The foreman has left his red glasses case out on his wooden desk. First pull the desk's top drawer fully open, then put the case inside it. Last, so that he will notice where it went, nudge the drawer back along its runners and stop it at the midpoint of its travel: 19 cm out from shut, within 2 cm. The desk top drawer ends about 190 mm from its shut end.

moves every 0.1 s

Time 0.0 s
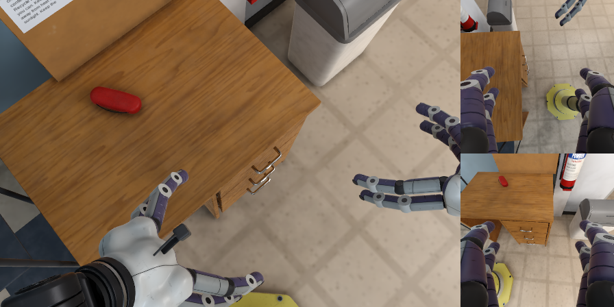C574 R598722312443563553569502572201t529383735i529616735m471616735r471384735e717744212 L490693263548581534559499420202t529617735i529383734m471383734r471617734e349596181

Rt500501500i500499500m500499500r500501500
R498505500499501501500t500512500i500488500m500488500r500512500
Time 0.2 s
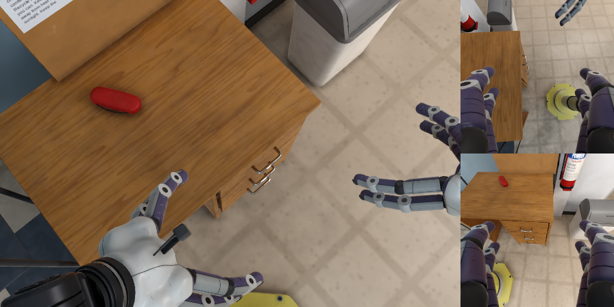C574 R598722312443563553569502572201t529384735i529615735m471615735r471385735e717744212 L490693263548581534559499420202t529617735i529383734m471383734r471617734e349596181

R494513501497503504500
R490523501495506507500t500510499i500489499m500489499r500511499
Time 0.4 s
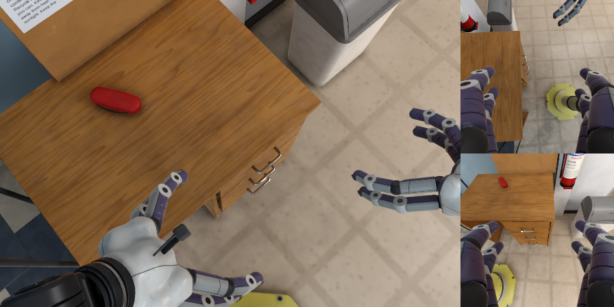C574 R596726312442563552571507570184t529395735i529605735m471605735r471395735e716746211 L490693263548581534559499420202t529617735i529383734m471383734r471617734e349596181

R486531501494508509500t500506499i500490499m500490499r500510499
R484537500493510511500t500505500i500489500m500489500r500511500e483534478
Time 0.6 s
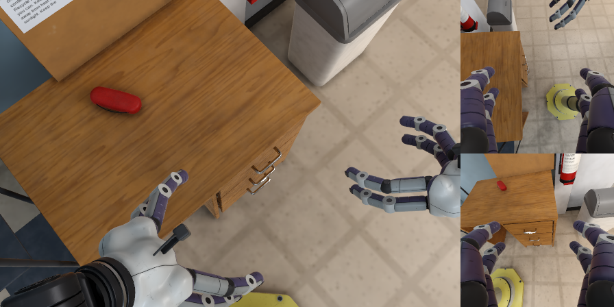C574 R594731313441562552574514566177t529398734i529600734m471600734r471400735e714751208 L490693263548581534559499419202t529617735i529383734m471383734r471617734e349596181

R483540499492510512500t500506500i500488500m500488500r500512500e480537474
R483542498492511512500t500508500i500487500m500487500r500512500e479537471
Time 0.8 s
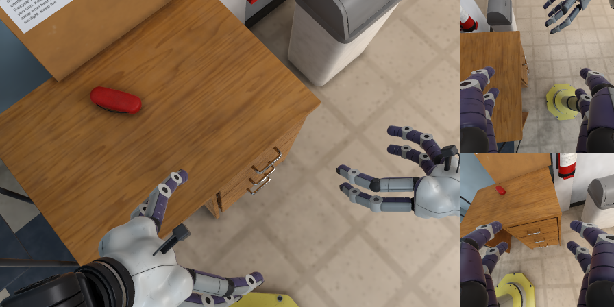C574 R590740313440560553577525559166t529401735i529593735m471593735r471407735e709759202 L490693263548581534559499419202t529617735i529383734m471383734r471617734e348596181

R485541497492511512500t500508500i500488500m500488500r500512500e478535469
R485541497492511512500t500508500i500488500m500488500r500512500e476535467
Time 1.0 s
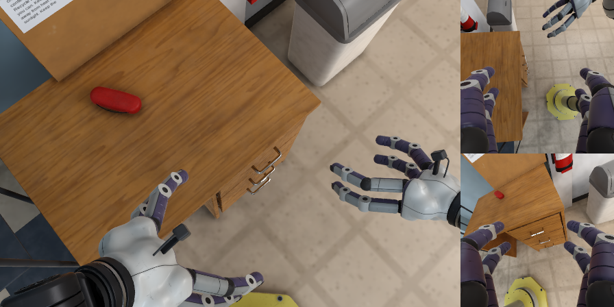C574 R586751312438557554578539548149t529408734i529583734m471583734r471417734e705767196 L490693263548581534559499419202t529617735i529383734m471383734r471617734e348596181

R485541497492511512500t500508500i500488500m500488500r500512500e474534466
R485540497492511512500t500509500i500488500m500488500r500512500e472532466
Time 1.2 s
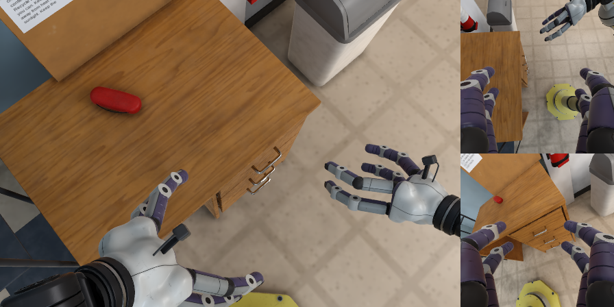C574 R582760312437555555578549539136t529414734i529576734m471576734r471424734e699774189 L490693263548581534559499419202t529617735i529383734m471383734r471617734e348596181

R484542497492511512500t500510500i500488500m500488500r500512500e469531464
R484541498492511511500t500510500i500488500m500488500r500512500e467529464
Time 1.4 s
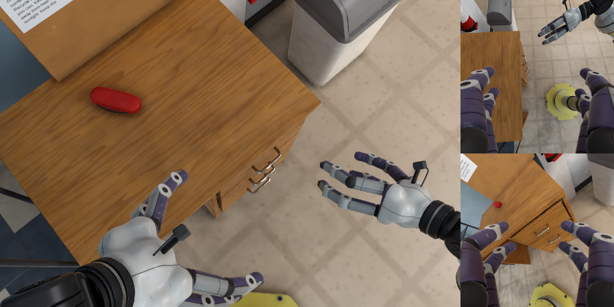C574 R579769311437553557575559530122t529420734i529568734m471568734r471431734e692781181 L490693263548581534559499419202t529617735i529383734m471383734r471617734e348596181

R483541497491511511500t500510500i500488500m500488500r500512500e464527465
R483542498491511512500t500510500i500488500m500488500r500512500e462526465
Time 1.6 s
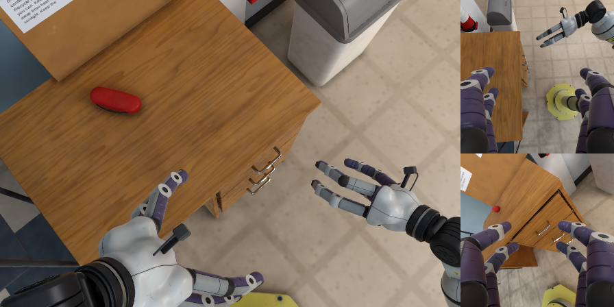C574 R575777311436551558571567519109t529427734i529561734m471561734r471439734e685787174 L490693263548581534559499419202t529617735i529383734m471383734r471617734e349596181

R482541499492511512500t500511500i500488500m500488500r500512500e459525465
R481541501492511511500t500512500i500488500m500488500r500512500e457522467
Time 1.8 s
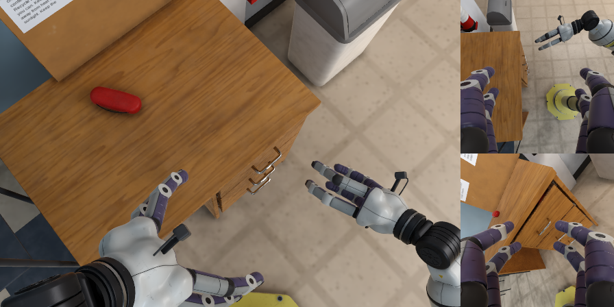C574 R571786312436548560566575509094t529434734i529554734m471554734r471446734e677792167 L490693263548581534559499419202t529617735i529383734m471383734r471617734e349596181

R479542502491511512500t500512500i500488500m500488500r500512500e454520468
R479541503492511512500t500512500i500488500m500488500r500512500
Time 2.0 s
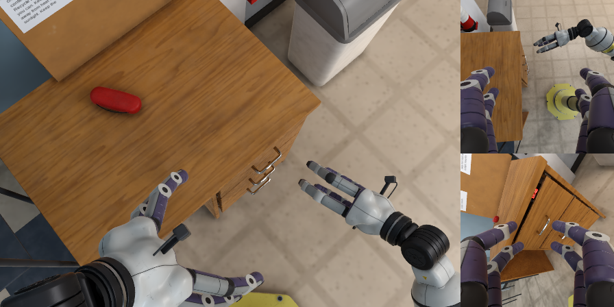C574 R566795312436547561558581499079t529442734i529547734m471547734r471453735e667796161 L490693263548581534559499420202t529617735i529383734m471383734r471617734e349596182

R477542504491512511500t500512500i500489500m500489500r500511500
R476541506491512511500t500512500i500495500m500495500r500505500
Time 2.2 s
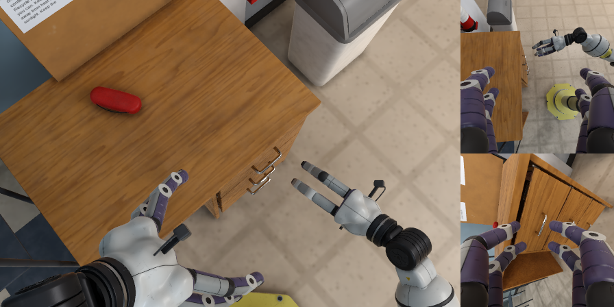C574 R561804314437545563550586489064t529449734i529540734m471540734r471460734e657800156 L490693263548581534559499420202t529617735i529383734m471383734r471617734e349596182

R474540508492511511500t500512500i500497500m500497500r500504500
R474538509492511510500t500506500r500501500
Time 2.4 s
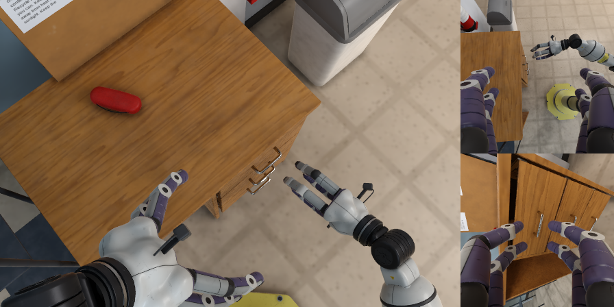C574 R556813316438543565541589480056t529457734i529539734m471539734r471461734e647802152 L490693263548581534559499420202t529617735i529383734m471383734r471617734e349596182

R474537510492511510500t500504499i500489498m500489498r500511498
R478528510494509508500t500504500i500499500m500499500r500501500
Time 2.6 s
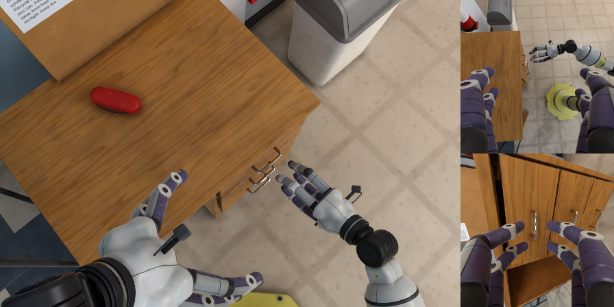C574 R550821318439542567532591472049t529459734i529534734m471534734r471466734e636803150 L490693263548581534559499420202t529617735i529383734m471383734r471617734e349596181

R485519507496506505500t500506499i500493498m500493498r500507498
R492511504497504502500t500512497i500487496m500487496r500513496
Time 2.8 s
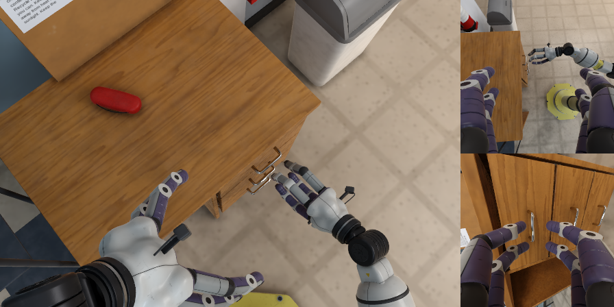C574 R548823320440541568528591470046t529462734i529534734m471534734r471466734e630804150 L490693263548581534559499420202t529617735i529383734m471383734r471617734e349596181

Rt500500501i500504501m500504501r500496501
hold
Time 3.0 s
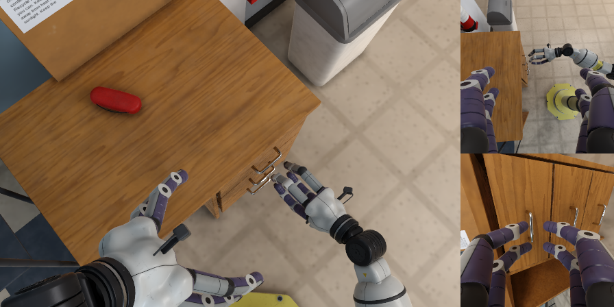C574 R547825320441542569527591468039t529465734i529530733m471530733r471470733e628804150 L490693263548581534559499420202t529617735i529383734m471383734r471617734e349596181

hold
R499500501t500501500i500501501m500501501r500499501
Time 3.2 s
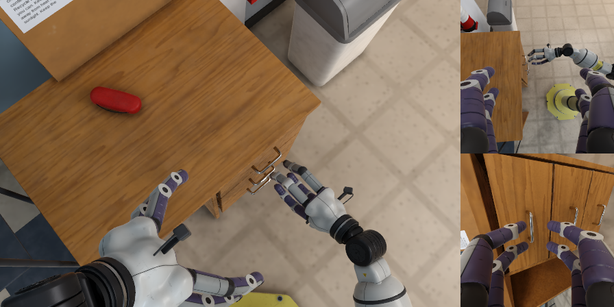C574 R547824320441542569527591468048t529462735i529537734m471537734r471464734e628804149 L490693263548581534559499420202t529617735i529383734m471383734r471617734e349596182

R495501506t500506500i500495500m500495500r500505500
R490503511i500495500m500495500r500505500
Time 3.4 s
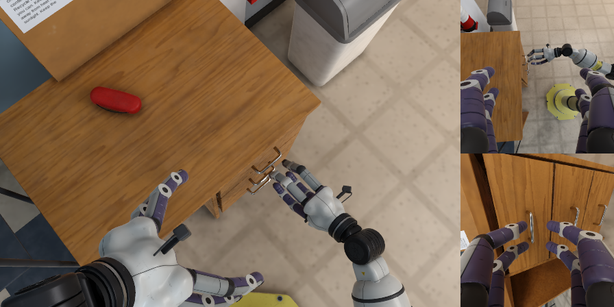C574 R546825322441542569527591468042t529466735i529534735m471534735r471466735e627804150 L490693263548581534559499420202t529617735i529383734m471383734r471617734e349596182

R485504516t500505500i500495500m500495500r500505500
R484504518t500505500i500495500m500495500r500505500
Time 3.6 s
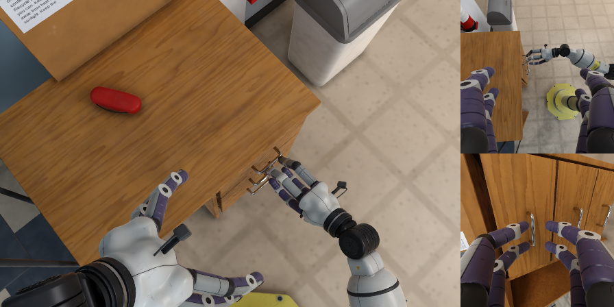C574 R542826326441542569528591468036t529469735i529531735m471531735r471469735e624804154 L490693263548581534559499420202t529617735i529383734m471383734r471617734e349596182

R485503517t500505500i500495500m500495500r500505500
R486503515t500505500i500495500m500495500r500505500e484500513
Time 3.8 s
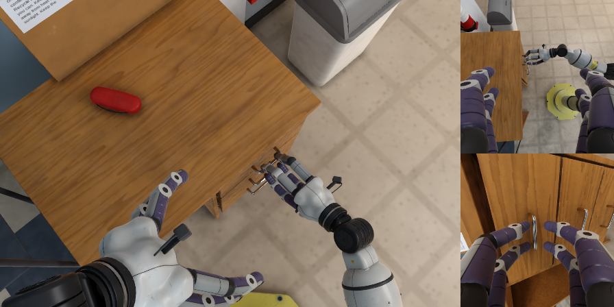C574 R539827330441542568527591468030t529473735i529528734m471528734r471472734e622804158 L490693263548581534559499420202t529617735i529383734m471383734r471617734e349596181

R489503512t500505500i500495500m500495500r500505500e486500510
R492502508t500505500i500495500m500495500r500505500
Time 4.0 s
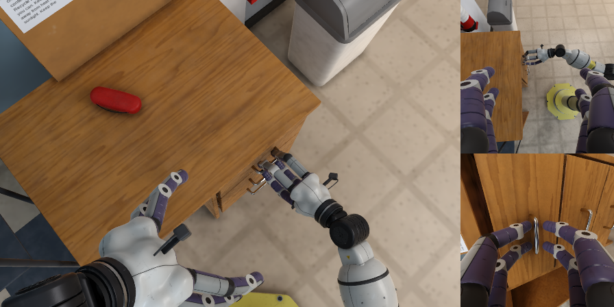C574 R537827332441542569527591468023t529476735i529525735m471525735r471475735e619804161 L490693263548581534559499420202t529617735i529383734m471383734r471617734e349596181

R496501503t500505500i500495500m500495500r500505500
Rt500505500i500495500m500495500r500505500
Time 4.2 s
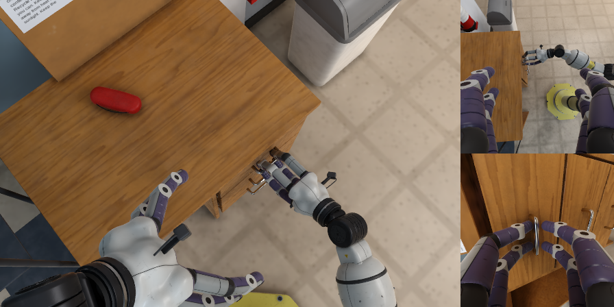C574 R536827333441542569528591468017t529479735i529522735m471522735r471478735e618804162 L490693263548581534559499420202t529617735i529383734m471383734r471617734e349596181

Rt500505500i500495500m500495500r500505500
Rt500505500i500495500m500495500r500505500
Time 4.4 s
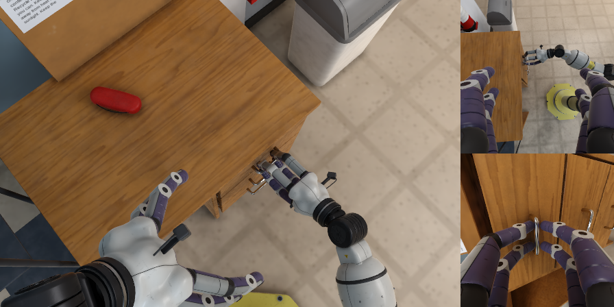C574 R536827333441542569528591468011t529482735i529519735m471519735r471481735e618804162 L490693263548581534559499420202t529617735i529383734m471383734r471617734e349596181

R500500501t500505500i500495500m500495500r500505500
Rt500505500i500495500m500495500r500505500
